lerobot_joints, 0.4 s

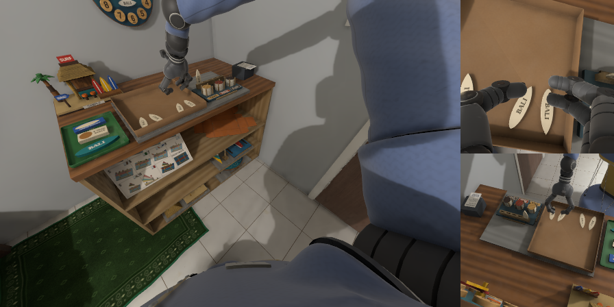R joints 124 16 -122 95 -45 6 -134, 921 72 104, 46 25 -85, 58 -81 8, 31, tips 0 -27 159, 15 26 161, -15 26 160. Torso joints 462. Base. Camera 133 -21 456, 65 -15 -74, -23 -97 0
{"j1.pos": 124.4, "j2.pos": 16.1, "j3.pos": -122.3, "j4.pos": 95.3, "j5.pos": -45.1, "j6.pos": 5.8, "j7.pos": -134.2, "grip.pos": 20, "thumb_x.pos": 0.0, "thumb_y.pos": -27.5, "thumb_z.pos": 158.6, "index_x.pos": 15.2, "index_y.pos": 25.9, "index_z.pos": 160.6, "middle_x.pos": -15.2, "middle_y.pos": 26.2, "middle_z.pos": 160.4, "t1.pos": 461.9, "forward.pos": 0.0, "left.pos": 0.0, "turn_left.pos": 0.0}

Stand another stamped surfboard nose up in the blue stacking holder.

{"j1.pos": 124.0, "j2.pos": 0.9, "j3.pos": -123.3, "j4.pos": 80.7, "j5.pos": -57.4, "j6.pos": 32.0, "j7.pos": -138.6, "grip.pos": 20, "thumb_x.pos": 0.0, "thumb_y.pos": -27.5, "thumb_z.pos": 158.5, "index_x.pos": 15.2, "index_y.pos": 25.9, "index_z.pos": 160.5, "middle_x.pos": -15.2, "middle_y.pos": 26.3, "middle_z.pos": 160.3, "t1.pos": 461.9, "forward.pos": 0.1, "left.pos": 0.1, "turn_left.pos": 0.0}
